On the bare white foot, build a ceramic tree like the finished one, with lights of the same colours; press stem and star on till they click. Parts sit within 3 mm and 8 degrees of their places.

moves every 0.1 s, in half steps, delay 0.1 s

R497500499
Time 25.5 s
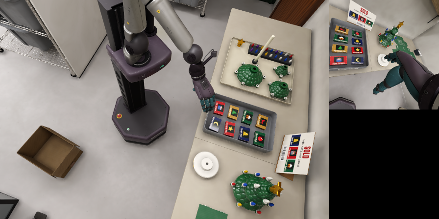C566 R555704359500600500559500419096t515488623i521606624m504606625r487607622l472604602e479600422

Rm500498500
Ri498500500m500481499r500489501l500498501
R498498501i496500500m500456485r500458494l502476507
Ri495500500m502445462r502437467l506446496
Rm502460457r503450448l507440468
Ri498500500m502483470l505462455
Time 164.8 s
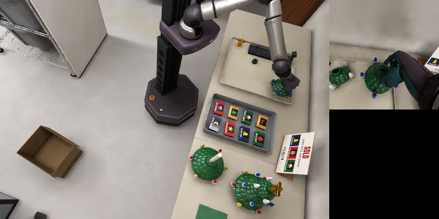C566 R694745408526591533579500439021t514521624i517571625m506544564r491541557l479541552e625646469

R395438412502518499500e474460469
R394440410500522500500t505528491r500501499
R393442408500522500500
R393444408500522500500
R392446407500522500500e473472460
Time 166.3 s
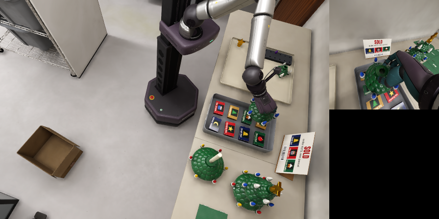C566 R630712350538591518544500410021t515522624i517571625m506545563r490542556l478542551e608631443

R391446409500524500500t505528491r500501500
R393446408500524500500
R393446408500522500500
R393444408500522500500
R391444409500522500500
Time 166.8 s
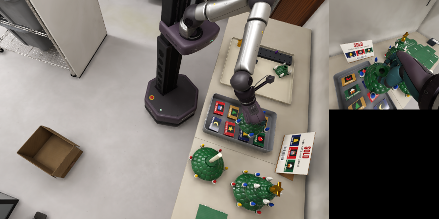C566 R611702333540591513530500405021t517522624i517571625m506545563r490543556l478542551e603632433

R394446410500524500500
R394446410500524500500
R394448410497524499500
R393450408497522499500
R395460412497518499500
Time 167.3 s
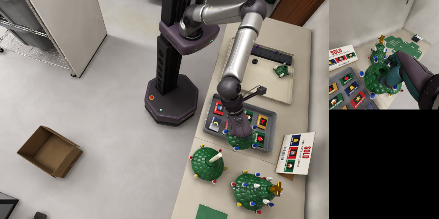C566 R588691312542591505512500401021t517522624i517571625m506545563r490543556l478542551e591637416

R400470415500516500500
R414492430500512500500
R434510445
R459520467
R480520485
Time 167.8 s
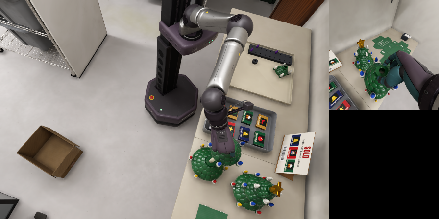C566 R570688296542591502503500400021t517522624i517571625m506545563r490543556l478542551e578644403

R492512496
hold
hold
hold
hold
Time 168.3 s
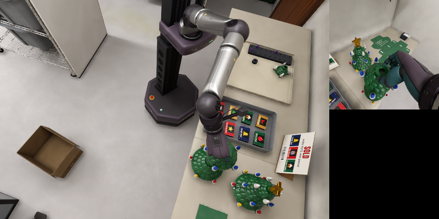C566 R568691294542591501503500400021t517522624i517571625m506545563r490543556l478542551e578645402

hold
R501496504
R502496506
hold
hold
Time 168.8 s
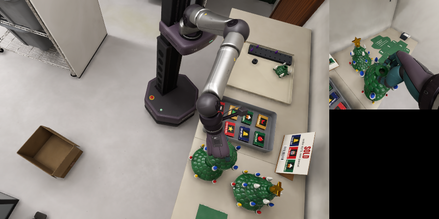C566 R569691294542591501503500400021t517522624i517571625m506545563r490543556l478542551e578645403

hold
hold
R499500503
R499504503
R497508502
R497510502
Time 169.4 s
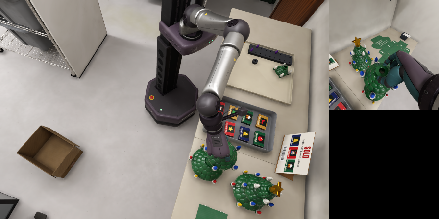C566 R569692294542591501503500400021t517522624i517571625m506545563r490543556l478542551e578645403

R497510502
R499510503t502528491
R499510503
R501510504
R499510503
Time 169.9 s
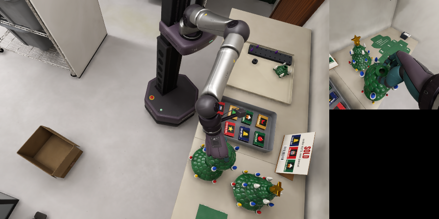C566 R569694294542591501503500400021t516522624i517571625m506545563r490543556l478542551e578646402

R499510503
R499508503
R499504503
hold
hold
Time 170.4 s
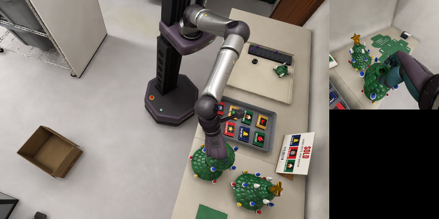C566 R569696295542591501503500400021t516522624i517571625m506545563r490543556l478542551e579646402

hold
R499518503
R499540503500502500500
R499572503
R498592501
R498606501500502500500e515546483
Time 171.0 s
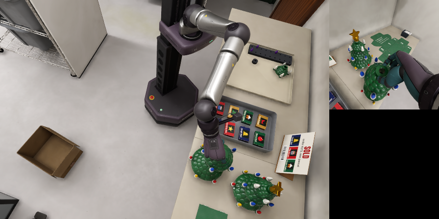C566 R569706294542591501502500400021t516521624i517571625m506545563r490543556l478542551e580650401

R498612501
R498604501
R498592501499502498500
R499568503
R498548504
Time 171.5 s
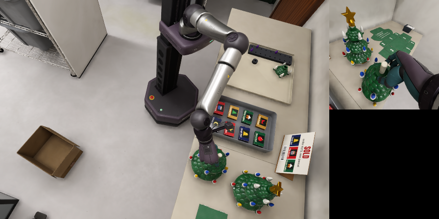C566 R569727294543590501501500400022t516521624i517570625m506545563r490543556l478542551e582658398

hold
R498510501
hold
hold
hold
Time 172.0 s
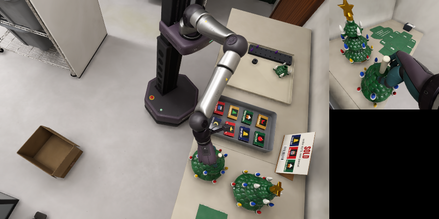C566 R569730294543590501501500400022t517521624i517571626m506545563r490543556l478542551e582660397

R499500503t502515497i501486497
R499502503t500501500i500500501
Rt500498500i500502500
Rt500498500i500502500
hold
R497496502
R481478503
R469460511
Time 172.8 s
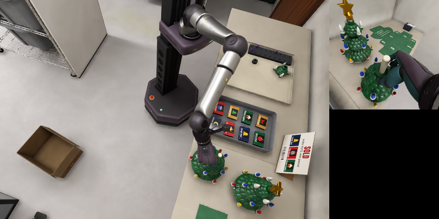C566 R569731294543590501501500400026t516518624i517573626m506545563r490543556l478542551e581659397

R490456543498496501500
R525464577498490501500m500499503r500499502l500499501
R566480602497482502500t499501500i499500500m500500506r500500504l501497503
R589496611497474502500m500500506r500499504l501498505
R606508614498466504500i500496499m500500505r500500503e565458565
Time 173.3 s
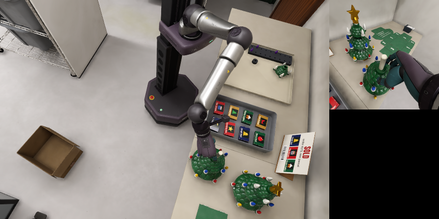C566 R570724305542591501506498400027t516518624i515577626m506544567r490542559l479539553e588648405

R612520613498460504500i501495499l500500503
R611526611498456504500i501494499r500500502
R611532611498454504500i501495500r500499501
R609530608498454504500i500497500r500499501
R608522608496456505500e545482559
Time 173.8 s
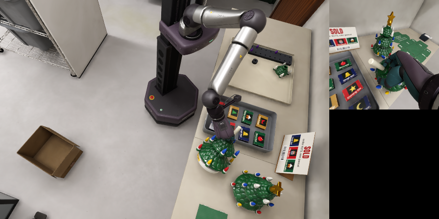C566 R592727328538592509533495406024t516519624i516572625m506544571r490542562l478539557e599642418

R606518607495456503500i500500501r500499501e545484559
R605518606495456503500i500502501m500500502r500500502l500500502e543486560
R605518606495456503500e537486559
R605518606495456503500i499502500m500500502r500500502e536488560
R605518606495458503500
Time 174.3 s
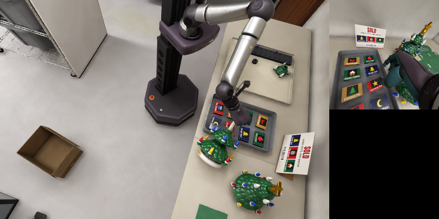C566 R614732350531594516561494421025t515519624i516573626m506544572r490541564l478539559e607638431

R605518606495458503500m500500501r500499501l501500501
R604518604495458503500m500500501r500499501
R604518604495456503500e530498559
R602518605495456503500e530502559
R603518607495456503500e528504560
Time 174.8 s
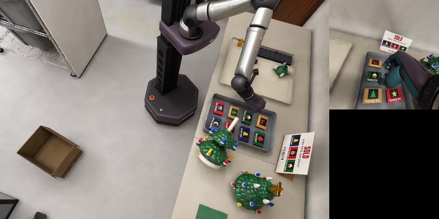C566 R636735371523595521582493443025t515519624i515574626m506544574r490540566l479539560e613637443

R603518607495458503500e527506559
R605518606495458503500e526508557
R604518604495458503500e525512555
R604518604495456503500e524514554
R603518607495456503500e525518551
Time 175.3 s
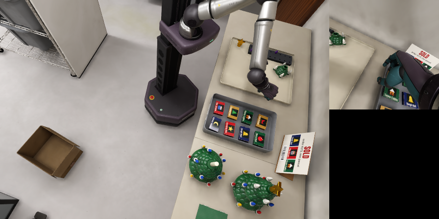C566 R657740393513596523595494470025t515519624i515574626m506544574r490540566l479539560e618638455

R603518607494456502500e525520551
R603518607494458502500e525524548
R603518607495458503500e524528547
R603518607495458503500e525534544
R603518607495458503500e526540543
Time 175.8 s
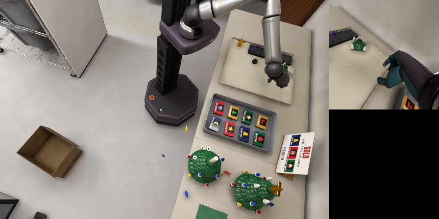C566 R679744414504598522600496501025t515519624i515574626m506544574r490540566l479539560e623643465

R603518607494458502500
R603520607494458502500
R603522607494462502500
R600524606497466502500
R595530602497474502500
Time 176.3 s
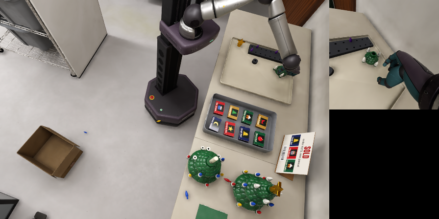C566 R700748436495598518595499530025t515519624i515574626m506544574r490540566l479539560e629653472

R586536592498480501500
R562540567
R537538540
R515526519
R503514508
